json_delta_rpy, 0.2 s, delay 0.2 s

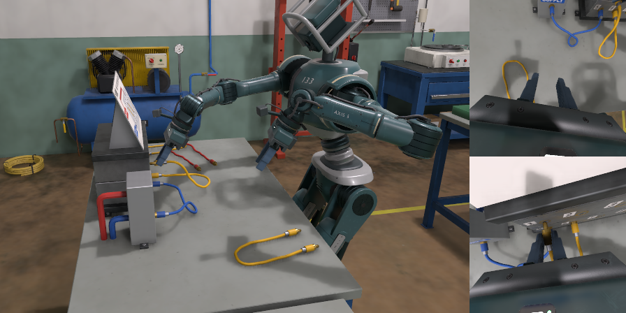R 624 71 992, 53 0 -85, 0 -100 -1, 16. L 361 337 1067, 49 -13 -86, -25 -97 1, 36. Base. Camera 688 1404 1517, -21 -91 -36, -97 23 1

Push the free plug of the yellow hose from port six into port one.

{"right": {"position": {"x": 4.9, "y": 0.3, "z": 0.5}, "grip": 0.08}}
